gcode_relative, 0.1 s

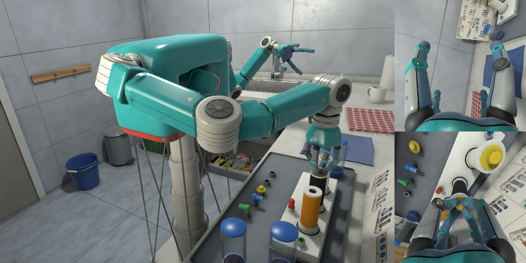R 515 -49 173, 1 1 -100, 97 -24 1, 8, tips 0 -11 122, 10 0 123, 0 11 123, -12 0 123. L 299 500 361, 82 -52 -23, -56 -72 -41, 126, tips 0 73 123, 73 0 123, 0 -73 123, -73 0 123. Base. Camera 603 -714 566, -54 74 -40, 82 56 -7

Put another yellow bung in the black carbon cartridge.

T1 G91 G1 X0.0 Y0.0 Z0.0 A0.0 B0.0 C0.0 S12.0
T1 M100 (thumb) 0.0 -1.3 0.3
T1 M100 (index) 1.3 0.0 0.2
T1 M100 (middle) 0.0 1.4 0.1
T1 M100 (ring) -1.3 0.0 0.1
